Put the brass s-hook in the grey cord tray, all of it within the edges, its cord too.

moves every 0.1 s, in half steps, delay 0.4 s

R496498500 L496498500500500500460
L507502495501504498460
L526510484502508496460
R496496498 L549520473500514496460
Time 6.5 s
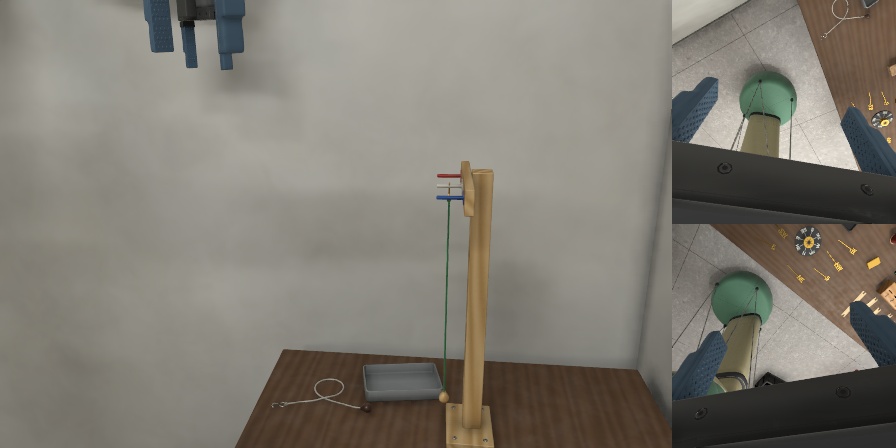C518 R468504395500600500567500426110e434468274 L442516541500600500567500426110e321451581

L570526461501520494475e583522476
L582532455503522490500e591522468
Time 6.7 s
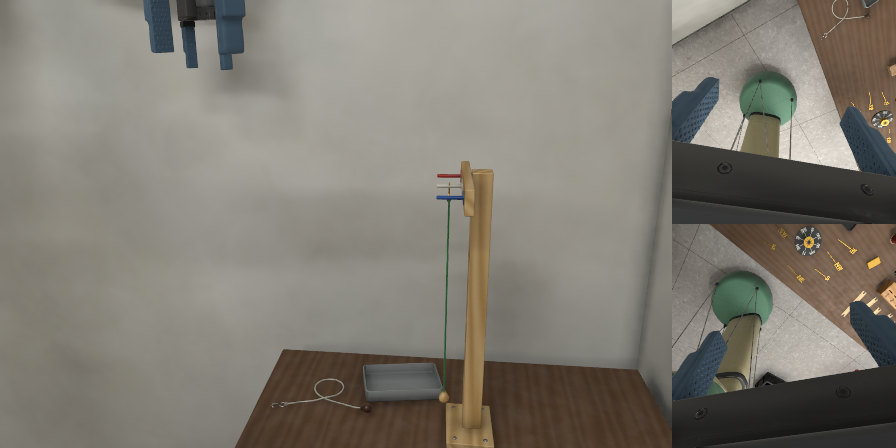C518 R468504395500600500567500426110e434469274 L442516541500600500567500426109e321451581

L585532452503522490500e591526468
L580530454503522490500e589532468
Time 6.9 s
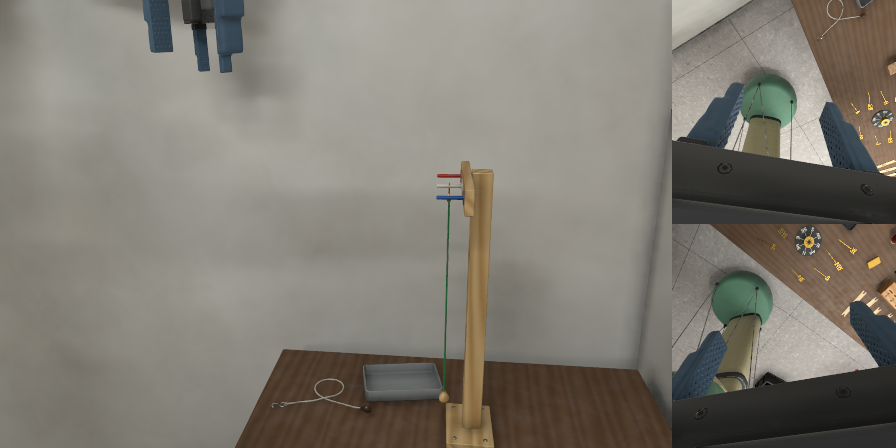C518 R468504395500600500567500426110e434468274 L446518538501600501564500423058e324452581

L581532452503524490500e591536464
L582532455503524490500e590540461
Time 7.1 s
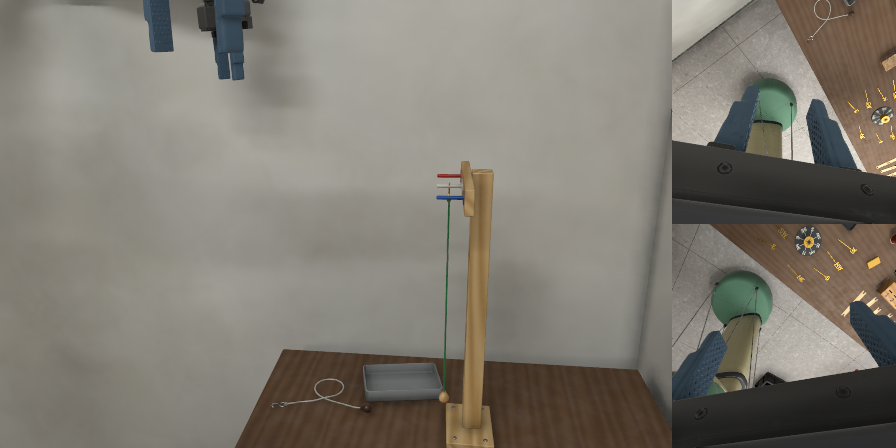C518 R468504395500600500567500426110e434469274 L455521533504600501557498418044e332454578

L584530454503524490500e590542457
L582532455503524490500e586544455
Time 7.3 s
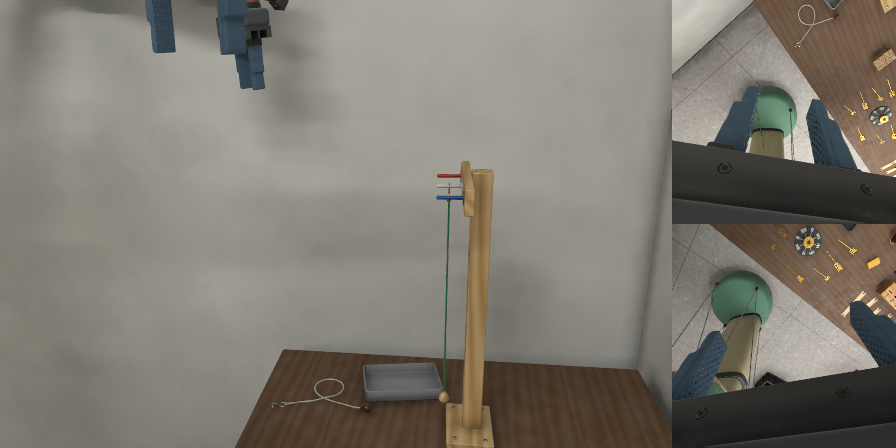C518 R468504395499600500567500426110e434469274 L463524530506600501552498415044e341456575

L583532453503522490500e583544451
L583532453503522490500e583548449
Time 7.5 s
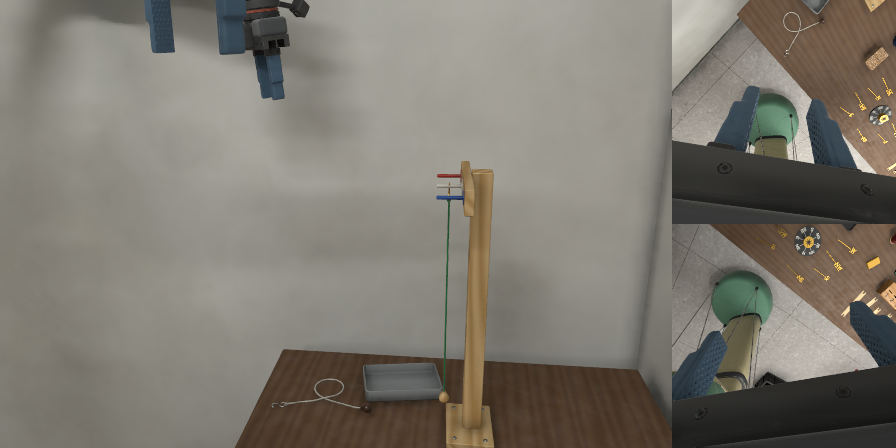C518 R468504395500600500567500426110e434468274 L472528524509600501544497410044e349459572

L583530451503524488500e582550444
L583530453503524488500e580552441
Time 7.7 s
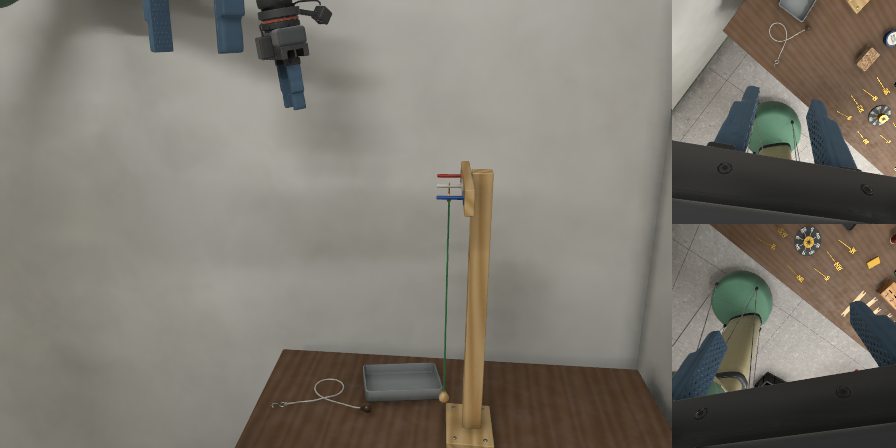C518 R468504395500600500567500426110e434468274 L484533518513599501533496406044e358462567

L580530454503522490500e579556438
L580532454503522490500e579560434
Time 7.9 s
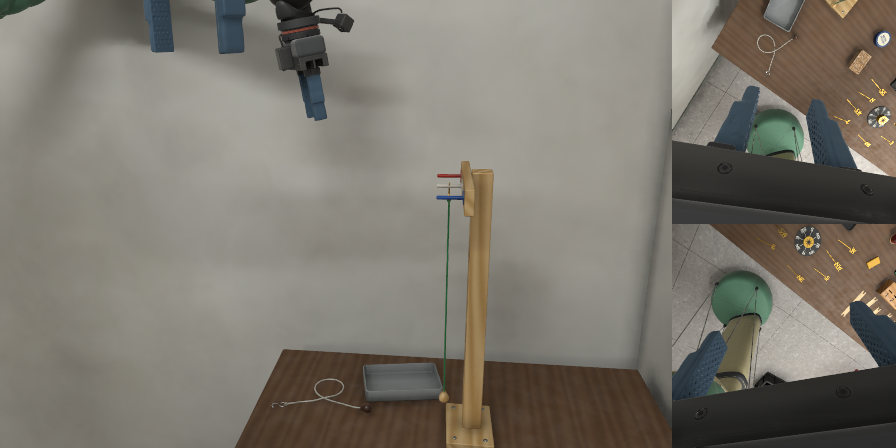C518 R468504395500600500567500426110e434468274 L491536514515599501527496404044e366466563

L583532453503524490500e578562427
L585530452503524490500e578564418
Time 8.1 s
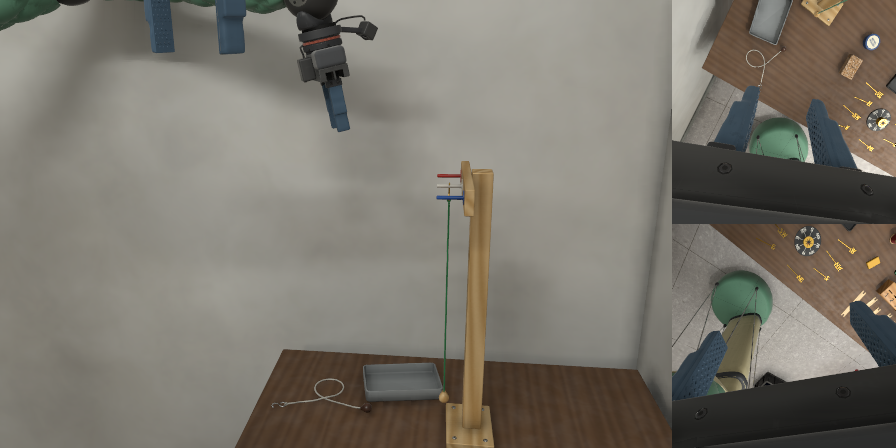C518 R468504395500600500567500426110e434468274 L504541507520598500516497401044e373470557

L583530453503522490500e573564413
L570526461503520490500e563560420
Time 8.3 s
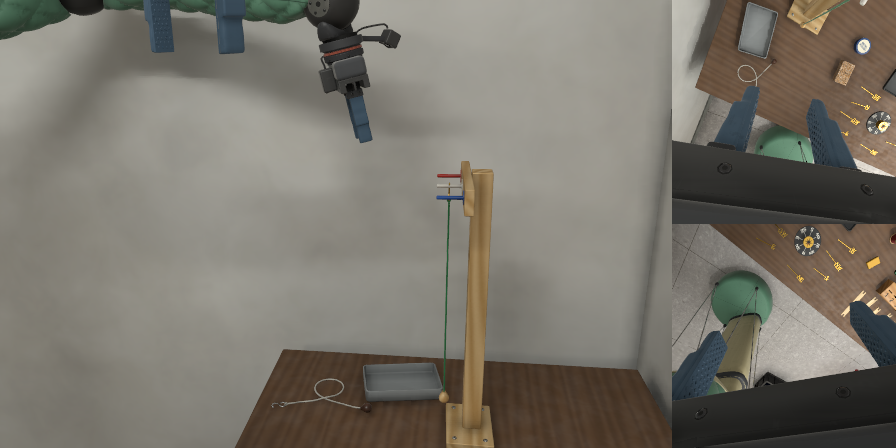C518 R468504395500600500567500426110e434468274 L511544503522598499509497400044e380475551

L550518471502516492500
L528508484501508494500
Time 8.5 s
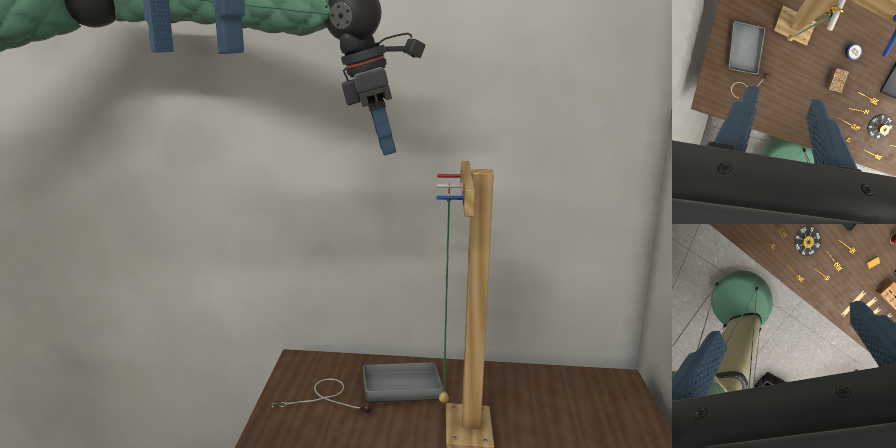C518 R468504395500600500567500426110e434468275 L523549496525597497498498400044e388480545

L506500496502502496500
L496496500
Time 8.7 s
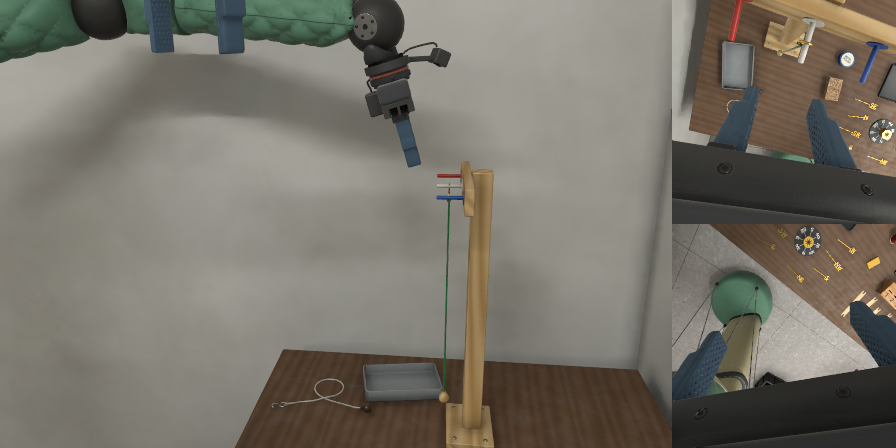C518 R468504395500600500567500426110e434468275 L532553491528596496489499401044e394486537

hold
hold
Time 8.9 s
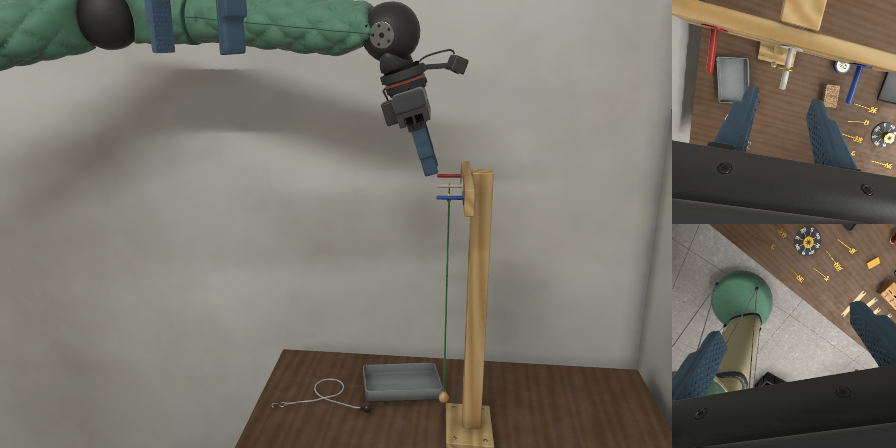C518 R468504395500600500567500426110e434468275 L537555488529595494484499401044e398490531

hold
hold
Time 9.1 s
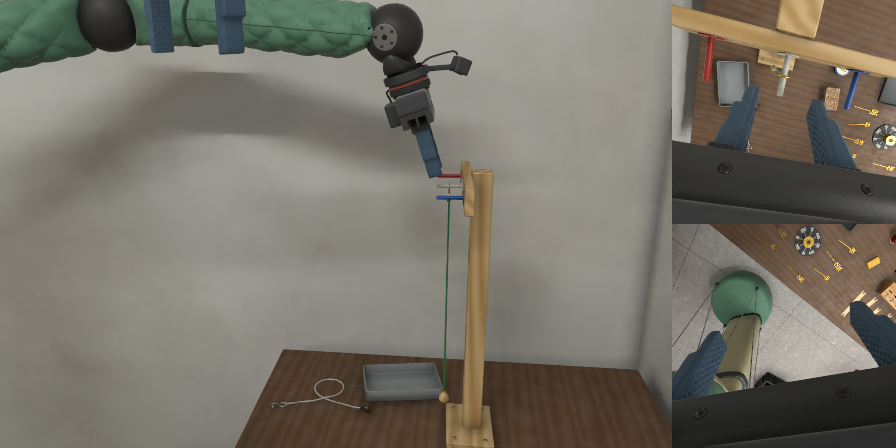C518 R468504395500600500567500426110e434467275 L538555488530595495484500401044e399491530

L496494500
hold
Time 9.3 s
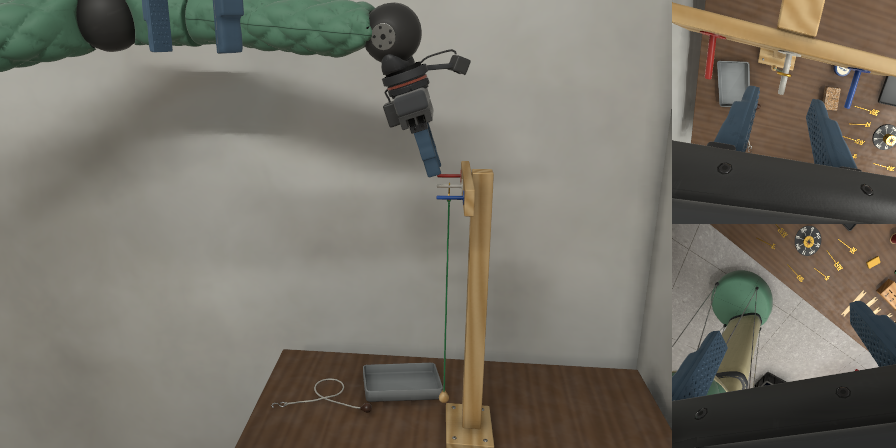C518 R468504395500600500567500426110e434467275 L538555488530595495484500401044e399491530

L493494501
hold
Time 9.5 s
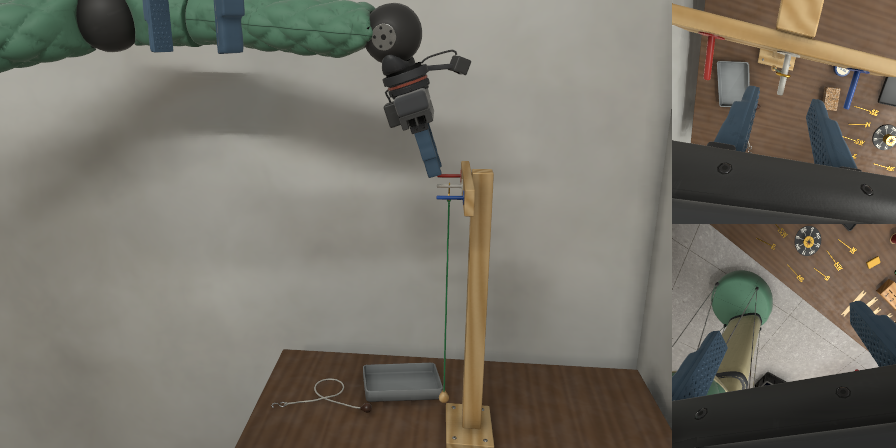C518 R468504395500600500567500426110e434468274 L538555488530595495484500401044e399491530

hold
L510512498500500500496
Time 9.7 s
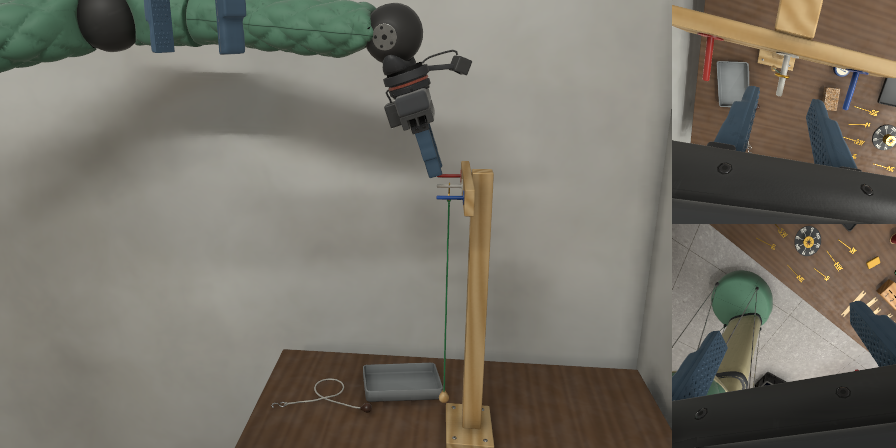C518 R468504395500600500567500426110e434468275 L538555488530595495484500401044e399491530

L523530498
L525542499
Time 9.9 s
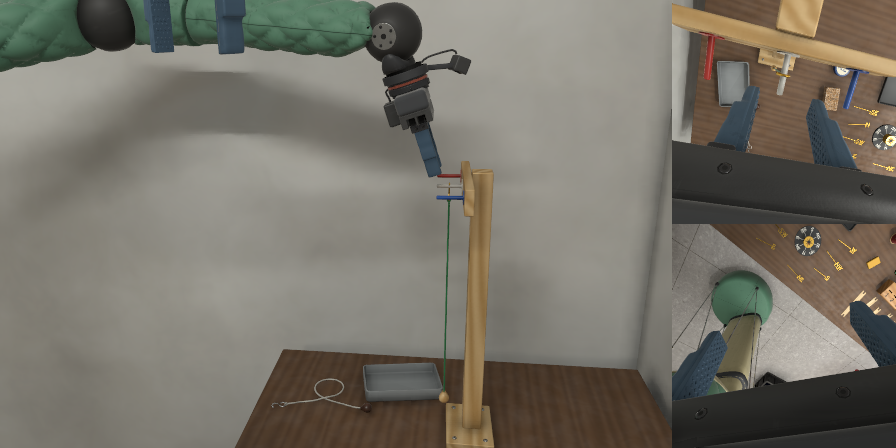C518 R468504395500600500567500426110e434468275 L538555488530595495484500401044e399491530

L521542502501500498496
L510534503e522540459
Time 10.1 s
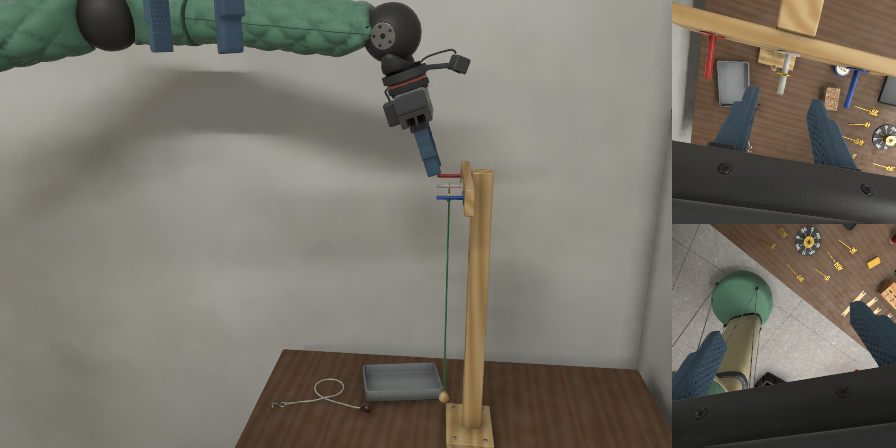C518 R468504395500600500567500426110e434468275 L538555488531595495484500401044e399491530

L499518502501500498496e518528467
L494504499e517522468
